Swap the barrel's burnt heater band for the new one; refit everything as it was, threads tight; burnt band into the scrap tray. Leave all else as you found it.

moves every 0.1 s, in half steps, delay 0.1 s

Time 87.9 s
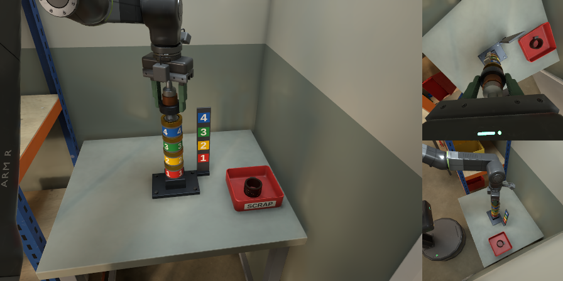C534 R475585408500600500595500469056e451496323

R500502498
R500512498
R500516498
R498512498500508500500
R498504496500550500500
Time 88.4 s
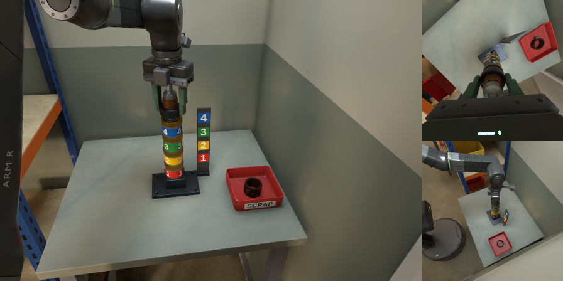C534 R475588408500600500595500469056e451497324

R498500498500594500500
R498500498500616500500
R498500498500622500500
R498500498500622500500
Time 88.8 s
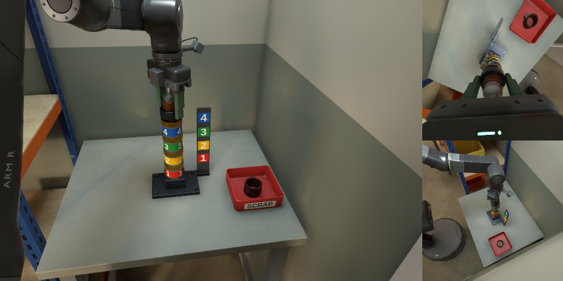C534 R475589408500600500563500422056e451497325

R498500498500620500500
R498500498500620500500
R498500498500622500500
R498500498500622500500
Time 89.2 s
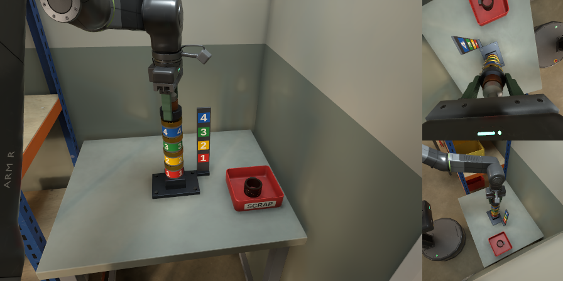C534 R475589408500600500478500402056e451497325

R498500498500622500500
R498500498500620500500
R498498498500620500500
R498498498500622500500
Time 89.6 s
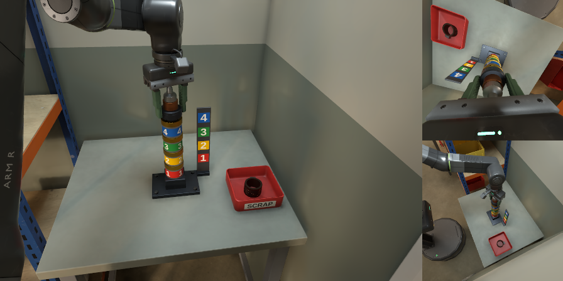C534 R475589408500600500410500456056e451497325

R498498498500622500500
R498498498500622500500
R498498498500620500500
R498498498500620500500
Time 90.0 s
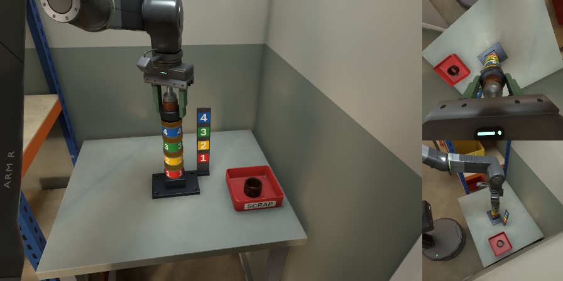C534 R475589408500600500410500543056e451497325

R498498498500622500500
R498498498500622500500
R498498498500620500500
R498498498500620500500
